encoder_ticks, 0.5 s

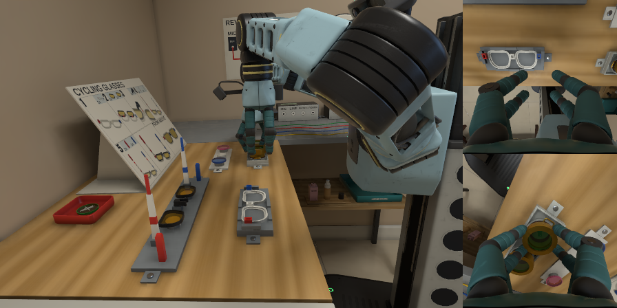R joints 110 21 -88 103 -70 94 -143, 382 -6 48, 0 0 -100, 68 73 0, 37, tips 18 -27 131, 19 27 131, -19 28 131, -19 -28 131. L joints 148 61 -112 123 -51 100 -16, 326 215 125, 0 0 -100, 22 -98 0, 35, tips 19 26 131, 19 -26 131, -19 -26 131, -19 26 131. Torso joints 457. Base. Camera 211 766 290, 30 -90 -31, -95 -29 -6
3297,2282,1047,3223,1251,3119,416,37,18,-27,131,19,27,131,-19,28,131,-19,-28,131,3735,2739,775,3452,1469,3190,1861,35,19,26,131,19,-26,131,-19,-26,131,-19,26,131,457,0,0,2048

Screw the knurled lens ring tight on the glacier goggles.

3313,2281,1028,3222,1264,3106,635,22,18,-15,128,22,7,124,-16,7,124,-16,-8,125,3735,2738,775,3451,1469,3190,1861,35,19,25,131,19,-26,131,-19,-26,131,-19,26,131,457,0,0,2048
